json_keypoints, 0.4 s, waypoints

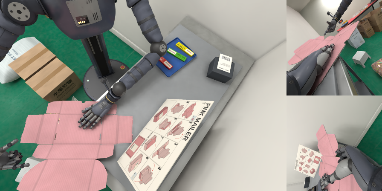R 534 -475 952, 13 99 4, 88 -9 -47, 69, tips 15 -10 124, 15 104 124, 6 44 74, -10 40 66, -21 39 60. L 469 -167 804, 14 -42 -90, -28 85 -44, 30, tips 55 -104 74, 27 -144 97, 4 -154 102, -18 -145 97, -41 -125 83. Camera 716 -47 1617, -28 21 -94, 44 90 7
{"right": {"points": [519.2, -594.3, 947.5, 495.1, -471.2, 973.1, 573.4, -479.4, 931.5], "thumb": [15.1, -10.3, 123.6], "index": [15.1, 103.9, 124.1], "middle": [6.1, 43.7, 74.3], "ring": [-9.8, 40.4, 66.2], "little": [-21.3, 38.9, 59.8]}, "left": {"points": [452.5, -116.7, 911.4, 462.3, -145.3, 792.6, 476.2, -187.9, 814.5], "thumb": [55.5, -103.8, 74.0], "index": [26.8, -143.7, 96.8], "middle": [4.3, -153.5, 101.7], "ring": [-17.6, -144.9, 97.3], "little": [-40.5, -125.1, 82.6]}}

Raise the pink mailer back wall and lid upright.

{"right": {"points": [510.7, -603.0, 921.1, 528.5, -494.3, 986.2, 584.7, -498.7, 917.7], "thumb": [14.9, -10.3, 123.7], "index": [15.2, 103.9, 124.2], "middle": [6.1, 43.7, 74.6], "ring": [-9.6, 40.5, 66.1], "little": [-20.7, 38.7, 59.2]}, "left": {"points": [453.3, -121.4, 899.2, 462.3, -148.9, 781.4, 472.0, -179.4, 794.4], "thumb": [52.7, -104.9, 75.3], "index": [26.7, -137.7, 102.9], "middle": [5.8, -143.3, 111.9], "ring": [-15.5, -141.0, 101.6], "little": [-40.6, -125.3, 82.5]}}
